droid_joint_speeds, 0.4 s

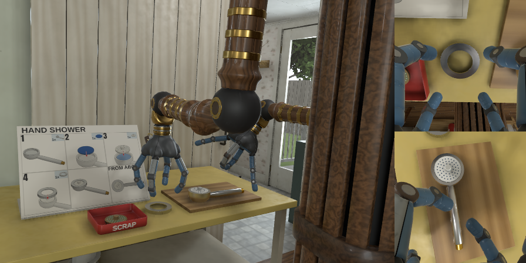R joints -31 3 15 89 30 -78 54, 568 53 123, 9 55 -83, 77 -57 -29, 36, tips 0 -28 163, 145 0 157, 0 28 163, -141 0 162. L joints 1 -4 8 97 0 -94 141, 505 317 84, 0 1 -100, 87 -50 0, 108, tips 0 64 179, 64 0 179, 0 -64 179, -63 0 179. Torso joints 654. Camera -520 546 416, 94 -32 -13, -32 -95 6

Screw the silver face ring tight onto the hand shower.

[0.24, -0.05, 0.22, -0.21, 0.72, 0.05, -0.19, 0.81, 0.000, 0.000, 0.000, 0.000, 0.000, 0.000, 0.000, 0.000, 0.000, 0.003, 0.000, 0.003, 0.00, 0.00, 0.00, 0.00, 0.00, 0.00, 0.02, 0.45, 0.000, 0.000, 0.000, 0.000, 0.000, 0.000, 0.000, 0.000, 0.000, 0.000, 0.000, 0.000, 0.000]
